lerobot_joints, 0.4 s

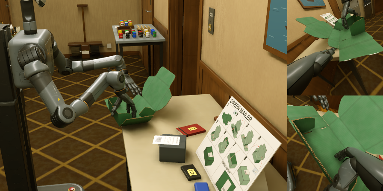R joints 21 27 -39 114 29 -93 24, 475 -83 840, -31 -17 -94, 83 44 -35, 96, tips 17 -9 122, 29 106 124, 6 107 125, -18 107 121. L joints 12 38 -2 88 76 -78 -51, 539 319 800, -7 -14 -99, -56 83 -8, 28, tips 58 -103 74, 33 -143 97, 6 -153 102, -22 -144 97. Torso joints 663. Base. Camera 376 -1782 1605, 12 93 -36, 99 -14 -2
{"right_j1.pos": 20.7, "right_j2.pos": 27.3, "right_j3.pos": -39.3, "right_j4.pos": 113.6, "right_j5.pos": 28.8, "right_j6.pos": -93.4, "right_j7.pos": 24.2, "right_grip.pos": 100, "right_thumb_x.pos": 17.5, "right_thumb_y.pos": -8.6, "right_thumb_z.pos": 121.8, "right_index_x.pos": 29.0, "right_index_y.pos": 105.7, "right_index_z.pos": 123.6, "right_middle_x.pos": 5.6, "right_middle_y.pos": 106.6, "right_middle_z.pos": 125.4, "right_ring_x.pos": -18.0, "right_ring_y.pos": 106.7, "right_ring_z.pos": 121.4, "left_j1.pos": 12.2, "left_j2.pos": 38.1, "left_j3.pos": -2.0, "left_j4.pos": 87.6, "left_j5.pos": 75.6, "left_j6.pos": -78.3, "left_j7.pos": -50.8, "left_grip.pos": 29, "left_thumb_x.pos": 57.8, "left_thumb_y.pos": -103.0, "left_thumb_z.pos": 74.1, "left_index_x.pos": 33.3, "left_index_y.pos": -142.9, "left_index_z.pos": 96.6, "left_middle_x.pos": 5.6, "left_middle_y.pos": -152.7, "left_middle_z.pos": 101.6, "left_ring_x.pos": -21.8, "left_ring_y.pos": -143.8, "left_ring_z.pos": 96.7, "t1.pos": 662.6, "forward.pos": 0.0, "left.pos": 0.0, "turn_left.pos": 0.0}

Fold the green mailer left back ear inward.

{"right_j1.pos": 21.2, "right_j2.pos": 27.0, "right_j3.pos": -39.6, "right_j4.pos": 111.4, "right_j5.pos": 30.1, "right_j6.pos": -94.2, "right_j7.pos": 23.9, "right_grip.pos": 100, "right_thumb_x.pos": 18.2, "right_thumb_y.pos": -8.4, "right_thumb_z.pos": 121.9, "right_index_x.pos": 29.1, "right_index_y.pos": 105.7, "right_index_z.pos": 123.7, "right_middle_x.pos": 5.6, "right_middle_y.pos": 114.6, "right_middle_z.pos": 125.0, "right_ring_x.pos": -18.1, "right_ring_y.pos": 106.7, "right_ring_z.pos": 121.4, "left_j1.pos": 15.3, "left_j2.pos": 35.1, "left_j3.pos": -6.6, "left_j4.pos": 87.3, "left_j5.pos": 73.2, "left_j6.pos": -77.2, "left_j7.pos": -49.4, "left_grip.pos": 29, "left_thumb_x.pos": 57.9, "left_thumb_y.pos": -102.9, "left_thumb_z.pos": 74.1, "left_index_x.pos": 33.4, "left_index_y.pos": -142.9, "left_index_z.pos": 96.7, "left_middle_x.pos": 5.6, "left_middle_y.pos": -153.3, "left_middle_z.pos": 101.0, "left_ring_x.pos": -22.0, "left_ring_y.pos": -144.3, "left_ring_z.pos": 96.9, "t1.pos": 661.8, "forward.pos": 0.0, "left.pos": 0.0, "turn_left.pos": 0.0}
